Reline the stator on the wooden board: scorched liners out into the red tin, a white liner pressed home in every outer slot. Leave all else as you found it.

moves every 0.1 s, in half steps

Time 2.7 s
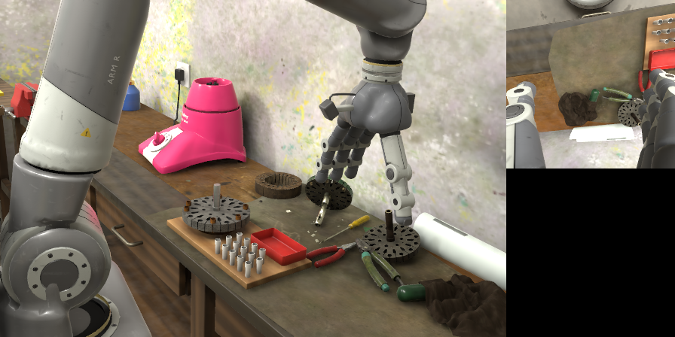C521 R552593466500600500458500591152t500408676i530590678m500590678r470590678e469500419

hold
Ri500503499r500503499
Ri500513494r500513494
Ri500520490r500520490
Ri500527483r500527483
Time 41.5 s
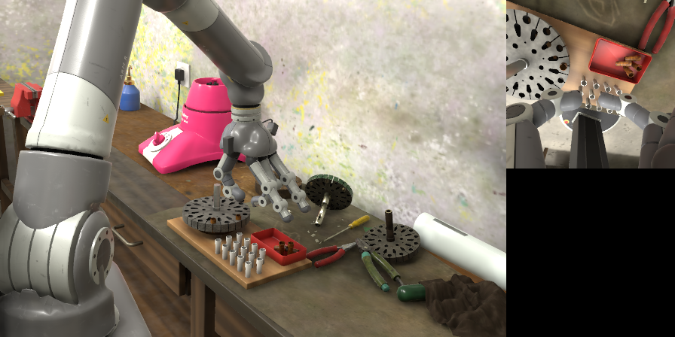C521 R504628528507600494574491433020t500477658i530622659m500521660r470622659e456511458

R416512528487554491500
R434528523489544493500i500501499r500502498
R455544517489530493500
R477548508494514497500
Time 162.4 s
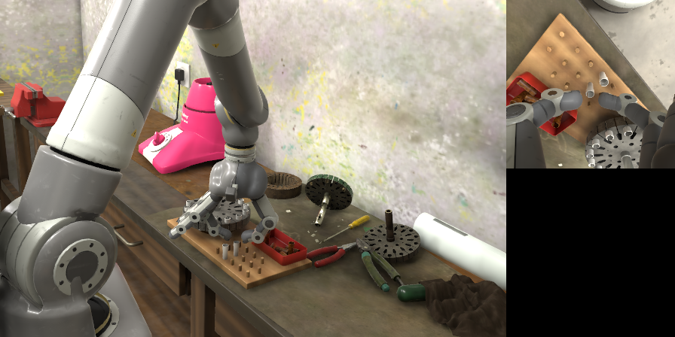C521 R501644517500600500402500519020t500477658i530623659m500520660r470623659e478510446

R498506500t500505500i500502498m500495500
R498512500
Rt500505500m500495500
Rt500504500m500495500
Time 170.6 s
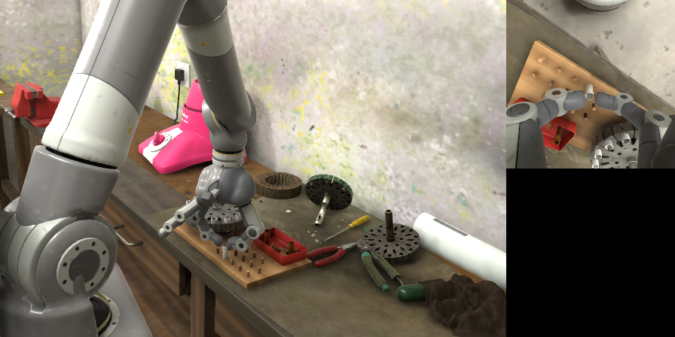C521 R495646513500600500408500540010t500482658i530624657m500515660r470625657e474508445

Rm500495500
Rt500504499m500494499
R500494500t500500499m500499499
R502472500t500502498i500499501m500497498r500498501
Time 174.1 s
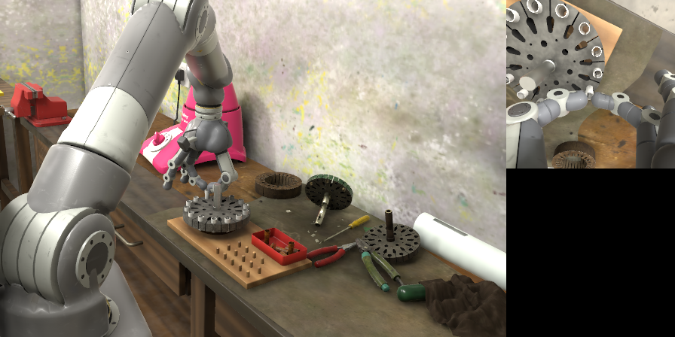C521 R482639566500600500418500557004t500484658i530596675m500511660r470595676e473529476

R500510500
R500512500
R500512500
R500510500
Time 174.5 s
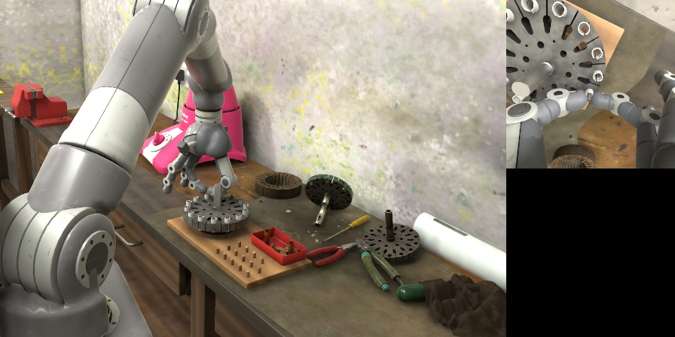C521 R482641566500600500418500557004t500484658i530596675m500511660r470595676e473530477

R500510500
R500516498
R500518498
R500500500
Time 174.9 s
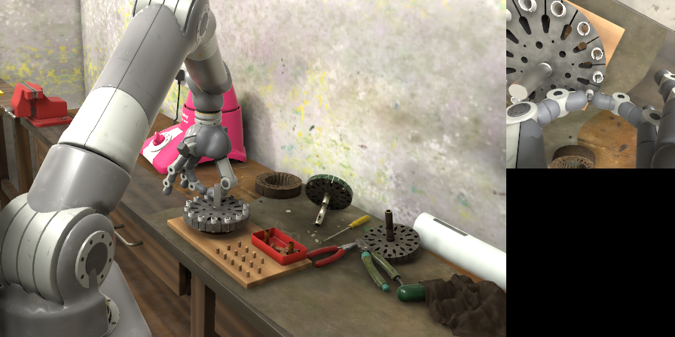C521 R482642566500600501418500557005t500484657i530596675m500512659r470595676e473530477

hold
hold
hold
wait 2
R500500498t500503498m500495497
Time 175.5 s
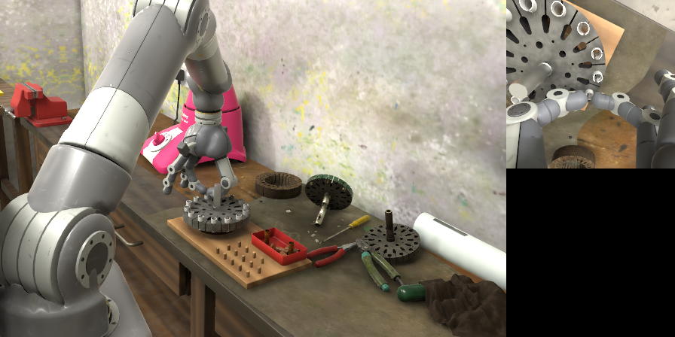C521 R482642566500600500418500557004t500484658i530596675m500511660r470595676e473530477

R500498498t500501500m500499500
R500496498t500499500m500501500
R500490500t500497500m500503500
R500468500t500495500m500504500
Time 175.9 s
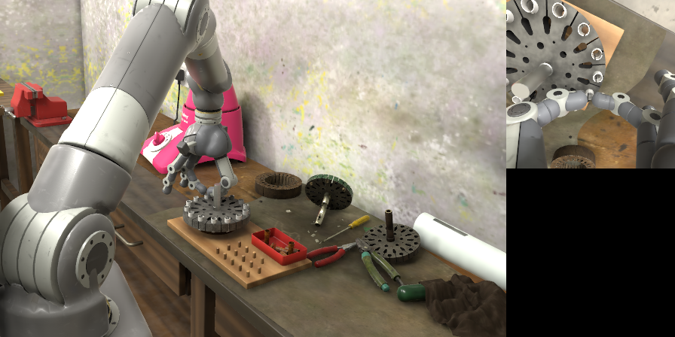C521 R482641566500600500418500557006t500483658i530596675m500512660r470595676e473530477

R500444500t500491500i500511495m500510500r500511494
R502420500t500485500i500517491m500517500r500517491
R502406498t500488500i500516490r500520488
R505400491i500514490r500516489
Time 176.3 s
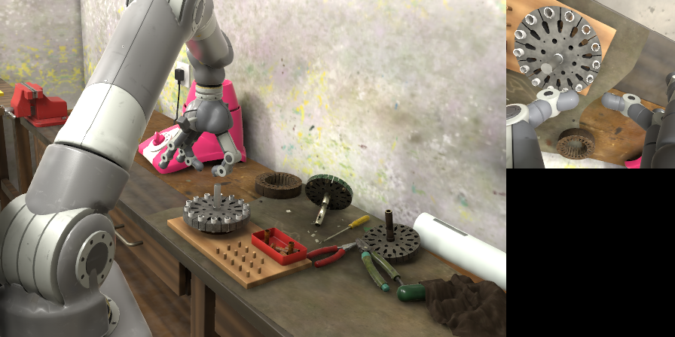C521 R482624566500600500418500557033t500470658i530610668m500527660r470610668e471525472

R512402481i500513490r500513490
R523414466i500510492r500509493
R531432453
R533458448r500502498
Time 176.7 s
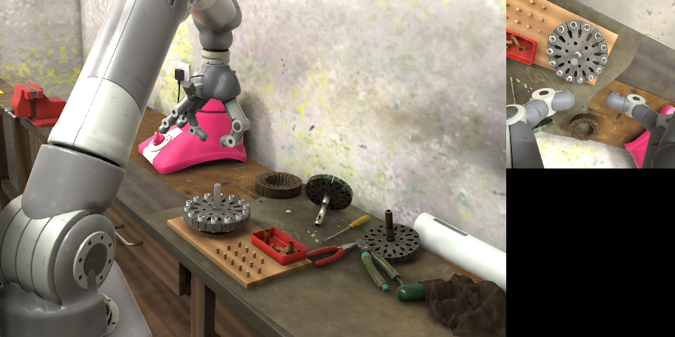C521 R487606559500600501418500557040t500467658i530623658m500530660r470624658e470517463

R528480455i500501499
R516494474i500501499r500501499
Rr500504497
hold
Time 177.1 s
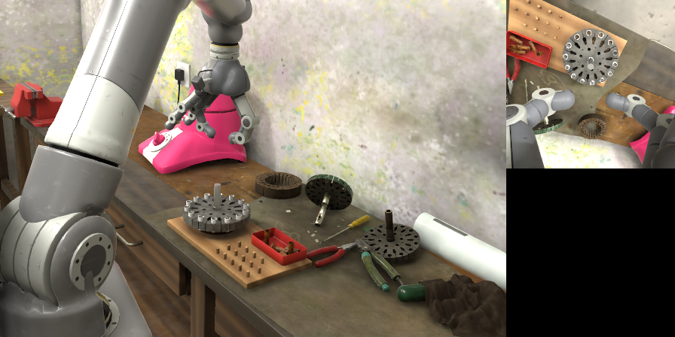C521 R491603553500600500418499557040t500467658i530624657m500530660r470623659e471513458

Rr500502498
hold
hold
hold
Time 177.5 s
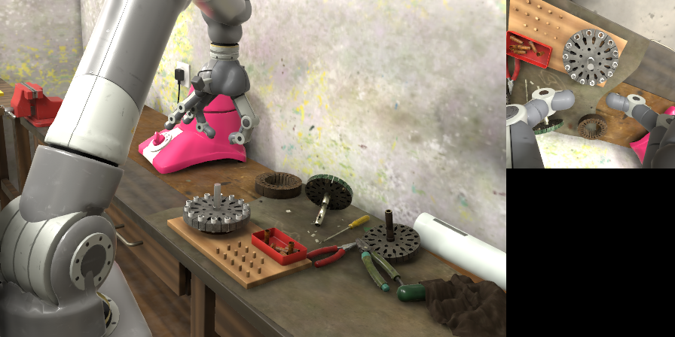C521 R490603553500600500418500557040t500467658i530625657m500530660r470625656e471514458

hold
hold
hold
hold
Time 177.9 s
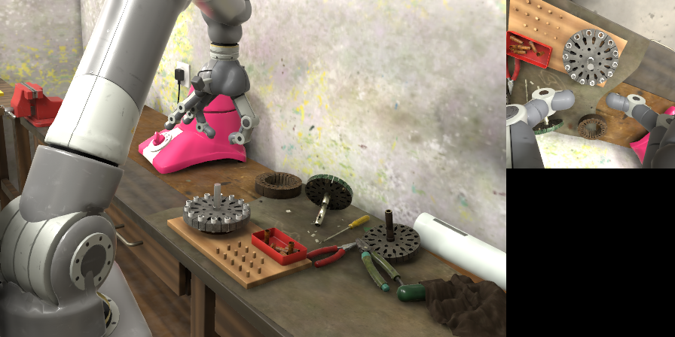C521 R490603553500600500418500557040t500467658i530625657m500530660r470625656e471514458

done
